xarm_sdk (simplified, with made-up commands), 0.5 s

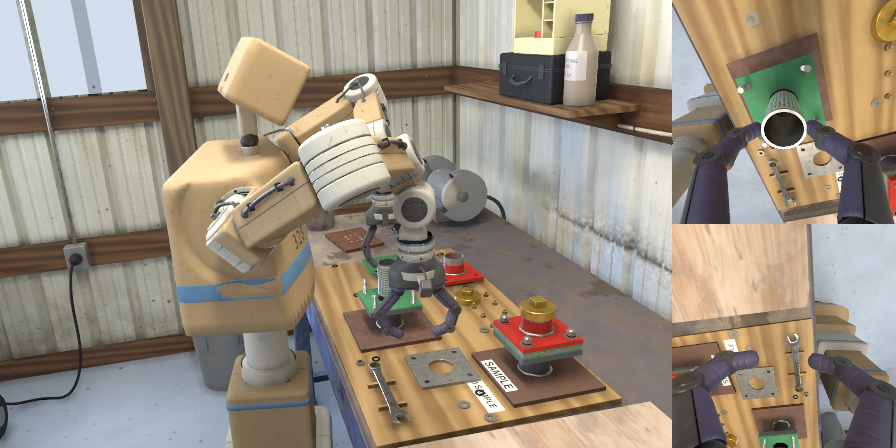R 301 -301 239, 0 0 -100, -100 1 0, 47, tips 0 -32 130, 0 31 131. L 297 151 195, 0 0 -100, 100 -8 0, 44, tips 0 31 146, 0 -30 147. Base. Camera 171 -1174 740, 1 95 -32, 100 -3 -7
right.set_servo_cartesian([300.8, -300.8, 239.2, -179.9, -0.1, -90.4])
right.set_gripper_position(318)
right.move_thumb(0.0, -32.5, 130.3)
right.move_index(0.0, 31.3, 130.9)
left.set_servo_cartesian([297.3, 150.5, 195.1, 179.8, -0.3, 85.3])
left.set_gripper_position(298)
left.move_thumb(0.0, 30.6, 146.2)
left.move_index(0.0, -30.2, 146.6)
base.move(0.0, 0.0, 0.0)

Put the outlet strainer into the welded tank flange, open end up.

right.set_servo_cartesian([300.6, -300.9, 239.2, -179.9, -0.1, -90.4])
right.move_thumb(0.0, -33.1, 130.7)
right.move_index(0.0, 31.1, 131.0)
left.set_servo_cartesian([297.8, 151.0, 188.2, 179.8, -0.3, 85.3])
left.set_gripper_position(195)
left.move_thumb(0.0, 24.6, 145.2)
left.move_index(0.0, -21.9, 144.6)
base.move(0.1, -0.2, 0.0)
